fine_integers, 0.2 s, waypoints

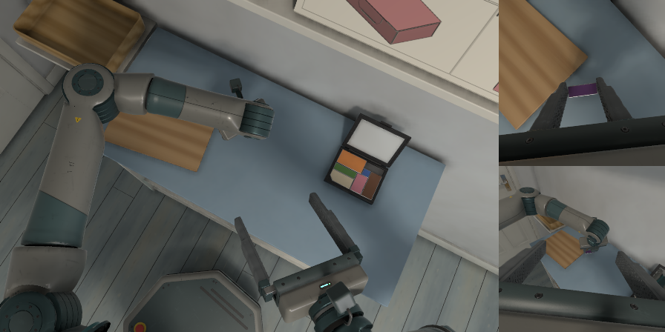R 467 40 411, 39 81 -45, 85 -50 -17, 128. L 647 321 63, 14 45 -88, 95 -30 -1, 53. Base. Camera 368 23 1045, 20 17 -97, 64 -77 0
46724,4022,41120,-19983,-10024,-10938,12800,64700,32149,6319,-22610,-16483,-5520,5318,0,0,0

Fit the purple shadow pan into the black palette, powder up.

46712,3999,41104,-19962,-10014,-10943,12800,67308,25660,6356,-24460,-14326,-5972,4509,0,-1,-1
